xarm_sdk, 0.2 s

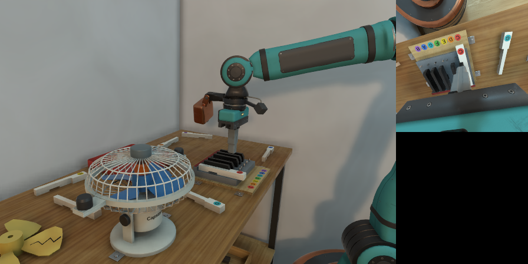R 485 53 116, 0 0 -100, 20 98 0, 0. Camera 344 803 373, 30 -91 -27, -95 -32 2
arm.set_servo_cartesian([485.0, 53.4, 116.3, 179.9, 0.0, 168.3])
arm.set_gripper_position(0)

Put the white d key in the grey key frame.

arm.set_servo_cartesian([521.5, 28.4, 146.3, 179.9, 0.0, 158.9])
arm.set_gripper_position(294)
